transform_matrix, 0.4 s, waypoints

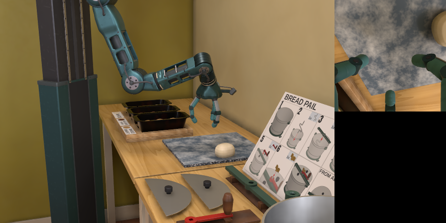R 418 193 116, -7 1 -100, -1 -100 -1, 77, tips 0 -47 152, 41 24 153, -40 23 152. Base. Camera 1064 -1164 529, -51 83 -24, 86 52 -1
matrix: 0.998 -0.015 -0.066 0.418 -0.014 -1.000 0.008 0.193 -0.067 -0.007 -0.998 0.116; gripper: 0.077; thumb: 0.000 -0.047 0.152; index: 0.041 0.024 0.153; middle: -0.040 0.023 0.152
base: 0.000 0.000 0.000

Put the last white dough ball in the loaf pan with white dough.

matrix: 0.993 -0.084 -0.081 0.520 -0.086 -0.996 -0.023 0.121 -0.079 0.030 -0.996 0.099; gripper: 0.078; middle: -0.041 0.023 0.153
